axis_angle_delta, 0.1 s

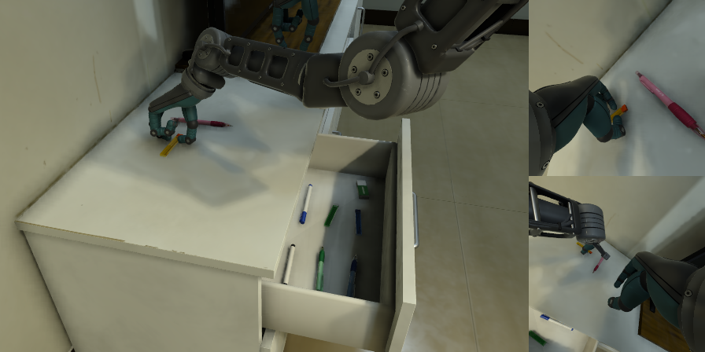R 370 -132 627, -1 0 -100, 100 0 -1, 12, tips 15 27 125, 15 66 126, 6 44 75, -10 40 66. L 584 6 450, 2 17 -98, -100 8 -1, 5, tips 17 -32 106, 18 -62 108, 6 -43 74, -10 -40 66. Camera 229 710 918, 19 -79 -58, -97 -23 0

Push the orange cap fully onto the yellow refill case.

right position: -0.1 0.0 0.0; thumb: 0.0 0.0 0.0; index: 0.0 0.1 0.0; middle: 0.0 0.0 0.0; ring: 0.0 0.0 0.0
left position: -0.2 0.0 -0.2; rotation: 0.32 0.94 0.08 0.2; gripper: 0.2; thumb: 0.0 -0.1 0.0; index: 0.1 0.5 0.0; middle: 0.0 0.0 0.0; ring: 0.0 0.0 0.0
